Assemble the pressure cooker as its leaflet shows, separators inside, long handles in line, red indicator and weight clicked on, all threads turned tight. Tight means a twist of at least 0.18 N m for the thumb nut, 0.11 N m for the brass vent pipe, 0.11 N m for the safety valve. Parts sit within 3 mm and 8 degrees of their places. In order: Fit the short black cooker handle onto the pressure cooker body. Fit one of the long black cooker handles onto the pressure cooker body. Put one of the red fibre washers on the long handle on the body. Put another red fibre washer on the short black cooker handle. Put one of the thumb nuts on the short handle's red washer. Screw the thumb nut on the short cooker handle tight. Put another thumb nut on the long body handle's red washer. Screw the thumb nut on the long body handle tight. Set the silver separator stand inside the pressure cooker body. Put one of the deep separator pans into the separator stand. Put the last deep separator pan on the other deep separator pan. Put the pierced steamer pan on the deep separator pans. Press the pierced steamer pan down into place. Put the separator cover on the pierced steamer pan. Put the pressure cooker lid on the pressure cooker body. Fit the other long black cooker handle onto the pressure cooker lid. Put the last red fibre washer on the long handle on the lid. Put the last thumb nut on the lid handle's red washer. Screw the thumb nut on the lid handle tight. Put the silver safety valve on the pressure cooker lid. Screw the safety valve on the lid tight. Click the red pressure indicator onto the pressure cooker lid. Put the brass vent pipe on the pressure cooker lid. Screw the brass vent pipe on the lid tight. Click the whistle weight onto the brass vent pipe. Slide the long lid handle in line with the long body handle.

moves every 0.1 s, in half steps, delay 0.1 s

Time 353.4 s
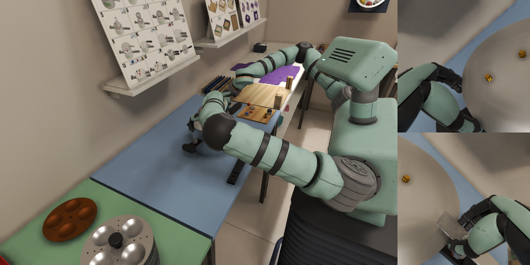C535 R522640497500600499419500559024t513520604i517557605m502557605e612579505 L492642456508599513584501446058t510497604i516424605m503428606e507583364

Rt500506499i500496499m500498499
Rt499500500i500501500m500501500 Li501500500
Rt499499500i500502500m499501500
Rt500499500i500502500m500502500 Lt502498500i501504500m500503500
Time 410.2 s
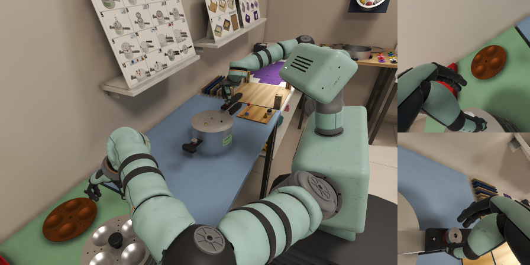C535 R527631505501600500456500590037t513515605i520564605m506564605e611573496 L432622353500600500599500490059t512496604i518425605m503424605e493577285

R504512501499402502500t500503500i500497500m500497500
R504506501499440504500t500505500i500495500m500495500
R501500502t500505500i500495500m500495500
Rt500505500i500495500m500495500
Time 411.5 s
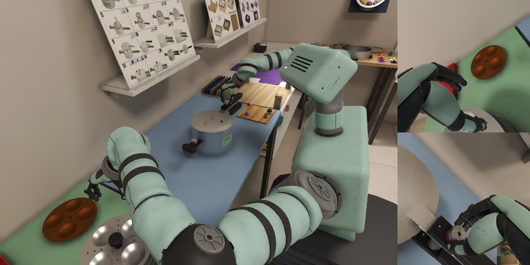C535 R527633505499600500420499560020t513521605i520554605m505554605e621579498 L432622353500600500599500490059t512496604i518425605m503424605e493577285

R502498499499546498500t501513497i499492498m500493498
R502498501499586498500m500494498
R500498500500604500500e413458491
R501496498502608501500
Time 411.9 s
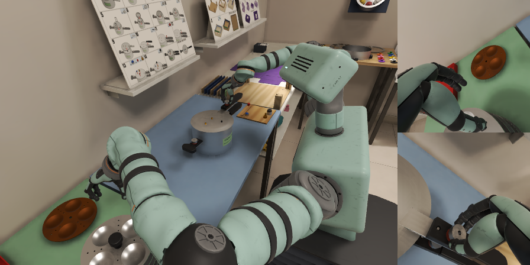C535 R528633505500600499463501593019t511521604i520553605m505552605e610573497 L432622353500600500599500490059t512496604i518425605m503424605e493577285

R501496498502608499500
R501498498501608498500
R502498499501610498500
R502496499501610498500t504513497
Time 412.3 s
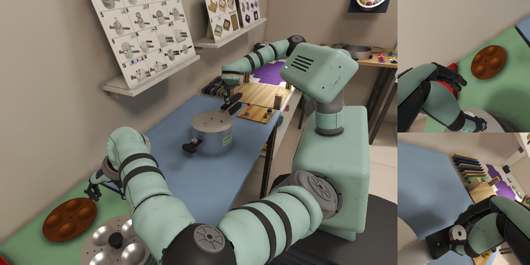C535 R528633505499600499533501594019t511521604i520552605m505552605e590568492 L432622353500600500599500490059t512496604i518425605m503424605e493577285

R501496498501608498500
R501498498501608498500
R502498499501608498500
R502498499500608500500
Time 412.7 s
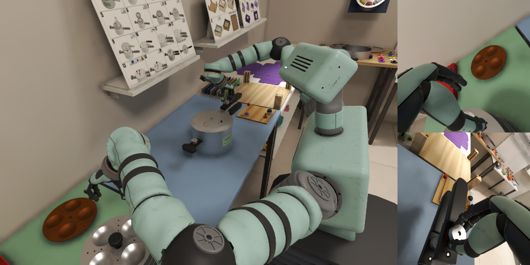C535 R528633505500600500592500539019t511521604i520553605m505553605e576571489 L432622353500600500599500490059t512496604i518425605m503424605e493577285

R502496499500606500500
R502496499500606500500
R502498499500606500500
R504498499500606500500
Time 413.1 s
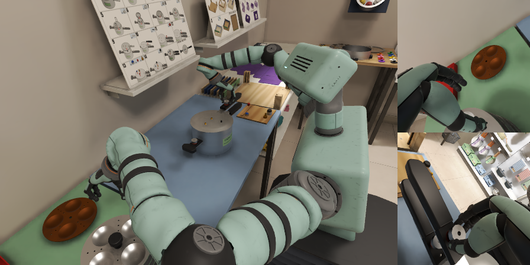C535 R527633505500600500586500449019t511521605i520553606m505552605e574578492 L432622353500600500599500490059t512496604i518425605m503424605e493577285

R506498500500606500500t504513497
R506498500498606499500
R506498500499606502500
R506498500499606502500
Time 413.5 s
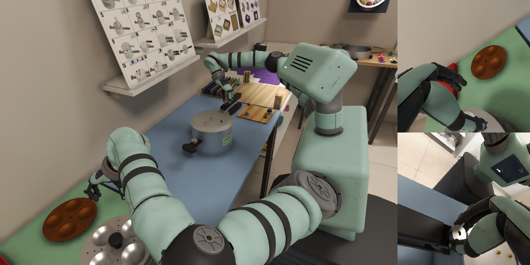C535 R527633505501600500532500405019t511521605i520553606m505553605e587589500 L432622353500600500599500490059t512496604i518425605m503424605e493577285

R504496501499608502500
R504496501499602502500
R504496499499564502500
hold
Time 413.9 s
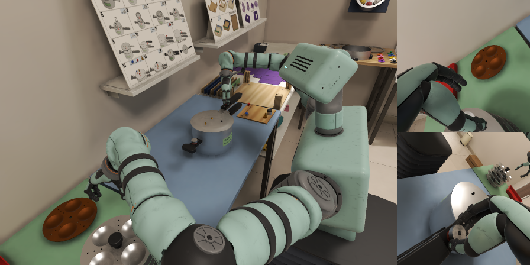C535 R528633505501600500456501410019t512522605i521553606m505553605e604592503 L432621353500600500599500490059t512496604i518425605m503424605e493577285

R502496501499502504500t505512497i498491497m500495498
hold
hold
Rt502509498i499493498m500496499
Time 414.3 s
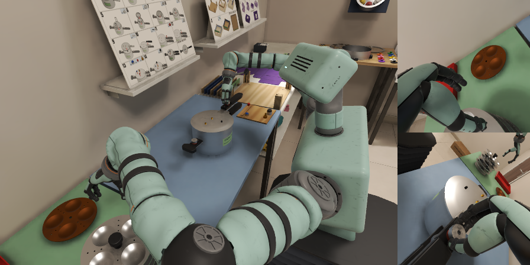C535 R528633505500600499455499411019t513522605i520554606m505553605e604592503 L432622353500600500599500490059t512496604i518425605m503424605e493577285

Rt500503499i500497499m500499499
Rt500499500i500501500m500501500
Rt500498500i500501500m500501500
Rt500498500i500502500m500502500
Rt500497500i500502500m500502500
Ri500503500m500503500
Rt500499500
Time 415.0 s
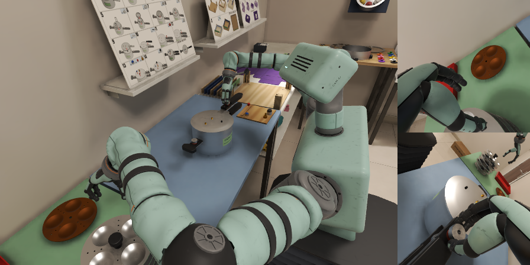C535 R528633505499600500455499411025t513519605i521557606m505556605e605592503 L432622353500600500599500490059t512496604i518425605m503424605e493577285

Ri499503500m500502500
Rt500501500i499501500
R502496499500494500500t500499500i499502499m500503500
R502490499502454501500t500496500i500504499m500506500
R502484499502412501500
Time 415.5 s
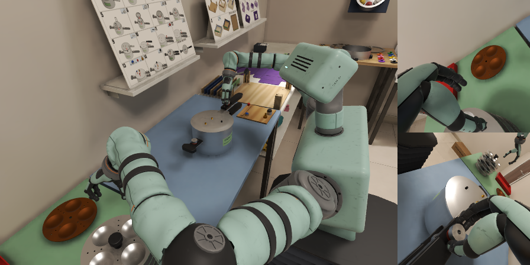C535 R528633505499600500461500408029t513518605i520560606m505559605e601592503 L432621353500600500599500490059t512496604i518425605m503424605e493577285

R501482498500396500500
R499482498500394500500
R499486496502392499500
R502492494502392499500e419436447
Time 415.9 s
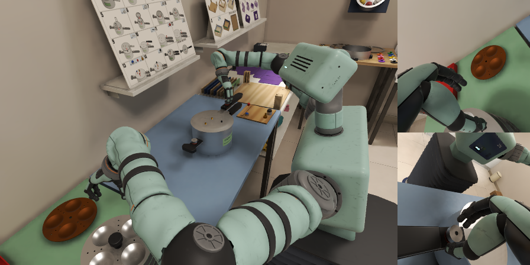C535 R528630505499600499538500407036t513515604i520564605m505564605e582585498 L432622353500600500599500490059t512496604i518425605m503424605e493577285

R503494497502392501500
R502494499502392501500
R502496499502392499500
R504496501502392499500
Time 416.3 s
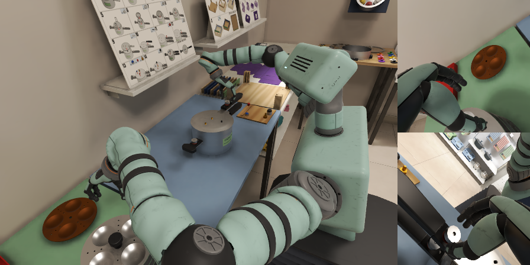C535 R528629505499600500593501464036t513515604i520564605m505564605e573573488 L432622353500600500599500490059t512496604i518425605m503424605e493577285

R504496501502392501500
R504498499500392500500e529480502
R504498499500392500500
R502496501502394501500
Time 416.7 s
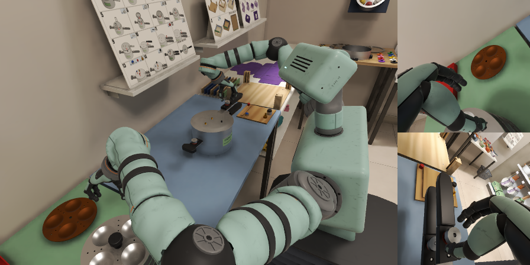C535 R528629505500600500589500546036t513515604i520564605m505564605e580567488 L432622353500600500599500490059t512496604i518425605m503424605e493577285

R502496501502396501500
R502498501500394500500
R502498501499394502500
R502498499498396501500
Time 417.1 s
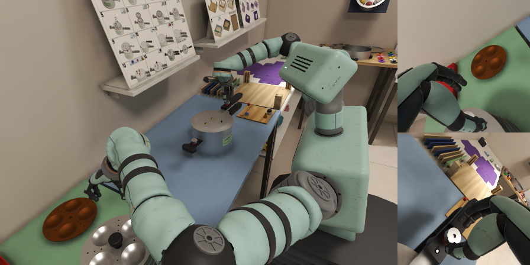C535 R527629505500600500526500597036t513515604i520564605m505564605e596567492 L432622353500600500599500490059t512496604i518425605m503424605e493577285

R504504499498394501500
R504510501499394502500
R504514501499396502500
R502514501498402501500t500504500i500498500m500497500
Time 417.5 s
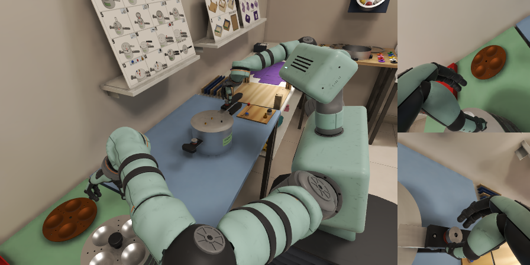C535 R527632505500600501439500579037t513515604i520564605m505564605e615576497 L432622353500600500599500490059t512496604i518425605m503424605e493577285

R501506502499440502500t500506500i500496500m500495500
R503500503i500496500m500495500
Rt500505500i500496500m500495500
Rt500499500i500496500m500495500
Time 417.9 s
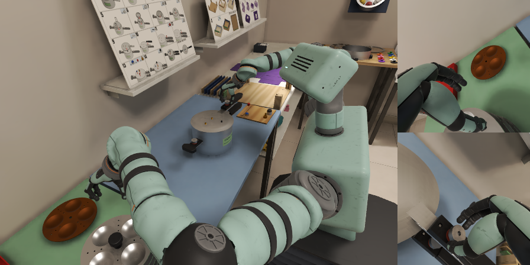C535 R528633505500600501420499560028t513519605i520560605m505560605e621579498 L432622353500600500599500490059t512496604i518425605m503424605e493577285

Ri500496500m500495500
Rt500499500i500496500m500495500
Ri500496500m500495500
Ri500496500m500495500
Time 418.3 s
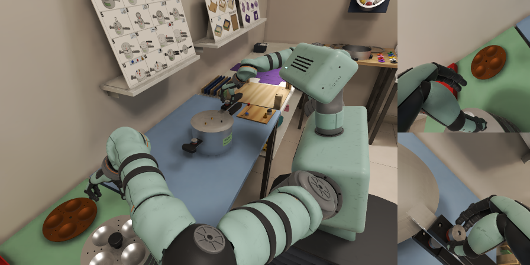C535 R528633505500600501420499560024t513518605i520556605m505554606e621579498 L432622353500600500599500490059t512496604i518425605m503424605e493577285

Ri500496501m500499500
Ri500496500
Rt500503500i500499500m500498499
Rt500507499i499498499m500495498
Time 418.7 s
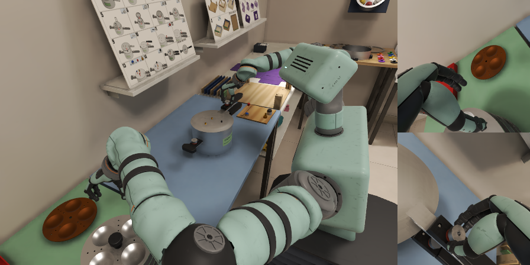C535 R528633505500600501420499560022t513518605i520553606m505552606e621579498 L432622353500600500599500490059t512496604i518425605m503424605e493577285

Rt501511498i499497499m500494498
R502498499500506500500
R502498499498544499500t501511498i499495498m500493498
R502498499498586499500e433466496
R501498498500604500500i499494498
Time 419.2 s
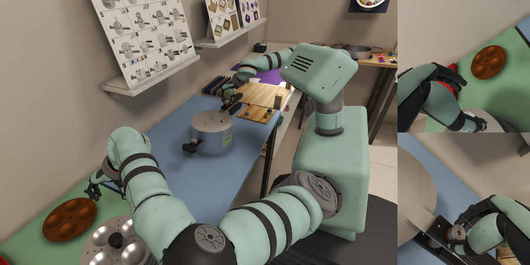C535 R528633505500600499436501577019t513520605i520553605m505551606e615576497 L432621353500600500599500490059t512496604i518425605m503424605e493577285

R501496498502608499500t501512497m500493497
R501498498502608499500t502514497i499494499m500492497
R501498498501610498500
R501496498501610498500i499494498
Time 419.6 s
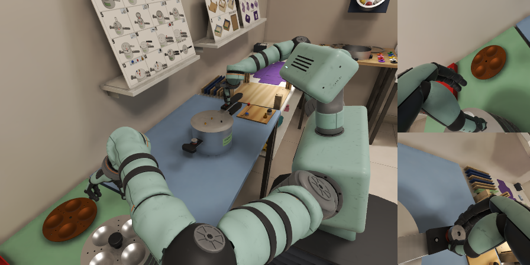C535 R528633505499600499524501597019t512520605i520552605m506551606e594569494 L432622353500600500599500490059t512496604i518425605m503424605e493577285

R501498498501608498500
R501498498500608500500
R502498499500608500500
R502496499501608498500
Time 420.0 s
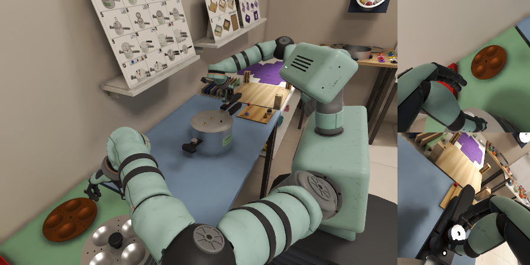C535 R528633505499600500582501557019t512520605i520552605m506551606e579570490 L432622353500600500599500490059t512496604i518425605m503424605e493577285

R502498499501608498500
R502498499500606500500t503514497
R504496499500606500500
R504498499500608500500
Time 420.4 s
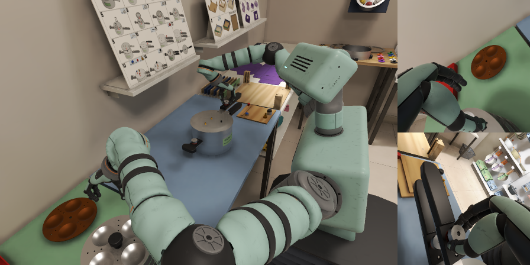C535 R528633505500600500595500469019t512520605i520552605m506551606e573576490 L432622353500600500599500490059t512496604i518425605m503424605e493577285

R504498499500608500500
R504498501498608499500
R506498502498606501500
R506498502499606502500
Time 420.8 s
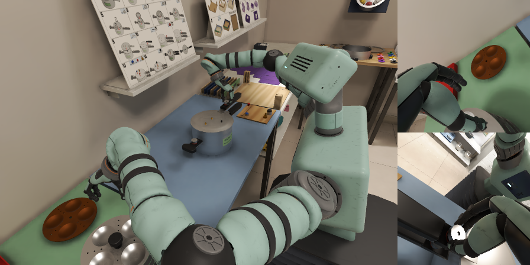C535 R527633505500600500551500414019t512520605i520552605m506551606e582587498 L432622353500600500599500490059t512496604i518425605m503424605e493577285

R506496500500608500500
R506496502500610500500
R506496502498602501500t504514496
R506496500497564503500
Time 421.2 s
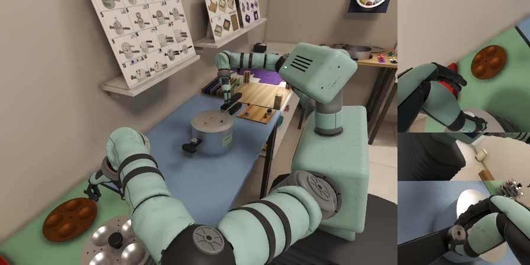C535 R527633505501600501472501404019t512520605i520552605m506552606e601592503 L432622353500600500599500490059t512496604i518425605m503424605e493577285

hold
R502496501499504502500
hold
hold
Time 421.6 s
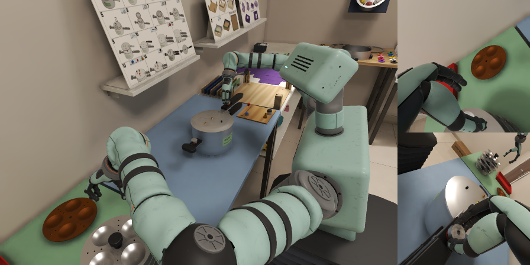C535 R528633504500600500455500411019t514521604i520553605m506551606e604593504 L432622353500600500599500490059t512496604i518425605m503424605e493577285

R504496501t500509498i499494498m499494497
Rt500503499i500498499m500498499
Rt500499500i500501500m500501500
Rt500498500i500501500
Rt500498500i500501500m500501500
Rt500497500i500502500m500502500
Rt500497500i500503500m500503500
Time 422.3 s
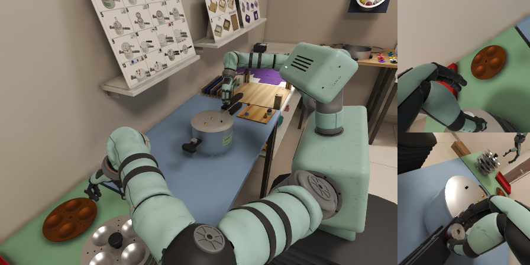C535 R528633505500600500455500411023t514519604i520556606m506554606e605593504 L432622353500600500599500490059t512496604i518425605m503424605e493577285

Rt500499500m500503499
Rt500501500
Rm500504499
R502496499500492500500t499500500i500503500m500505500
